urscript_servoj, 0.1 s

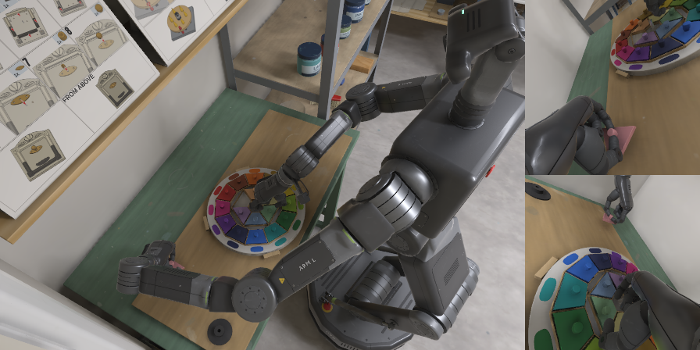R joints 58 -9 -90 85 32 -66 46, 331 248 58, 0 0 -100, 61 80 0, 20, tips 17 22 106, 17 71 107, 6 43 74, -10 41 66, -22 40 59. L joints 30 58 -12 48 92 -81 -85, 426 572 44, 0 1 -100, -62 78 1, 2, tips 18 -34 106, 18 -57 108, 7 -44 68, -10 -40 60, -21 -40 54. Torso joints 387. Base. Camera -84 637 1051, 43 -39 -82, -73 -68 -6
servoj([1.0152, -0.1629, -1.5637, 1.4915, 0.5663, -1.1453, 0.8057]) # right
rq_move(201) # right
set_thumb([0.017, 0.022, 0.106]) # right
set_index([0.017, 0.071, 0.107]) # right
set_middle([0.006, 0.043, 0.074]) # right
set_ring([-0.010, 0.041, 0.066]) # right
set_little([-0.022, 0.040, 0.059]) # right
servoj([0.5246, 1.0084, -0.2161, 0.8352, 1.6016, -1.4170, -1.4786]) # left
rq_move(251) # left
set_thumb([0.018, -0.034, 0.106]) # left
set_index([0.018, -0.057, 0.108]) # left
set_middle([0.007, -0.044, 0.068]) # left
set_ring([-0.010, -0.040, 0.060]) # left
set_little([-0.021, -0.040, 0.054]) # left
set_torso([0.387])
set_base([0.000, 0.000, 0.0000])

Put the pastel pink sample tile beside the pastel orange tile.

servoj([1.0311, -0.1347, -1.5450, 1.5349, 0.5860, -1.1675, 0.7983]) # right
rq_move(200) # right
set_index([0.016, 0.071, 0.107]) # right
set_middle([0.006, 0.043, 0.075]) # right
set_ring([-0.010, 0.041, 0.065]) # right
set_little([-0.021, 0.039, 0.060]) # right
servoj([0.2727, 1.0925, -0.1054, 1.1944, 1.6300, -1.2374, -1.1015]) # left
rq_move(255) # left
set_thumb([0.018, -0.039, 0.104]) # left
set_index([0.020, -0.051, 0.105]) # left
set_middle([0.007, -0.044, 0.065]) # left
set_ring([-0.010, -0.041, 0.057]) # left
set_little([-0.021, -0.041, 0.052]) # left
set_base([0.000, 0.000, -0.0001])
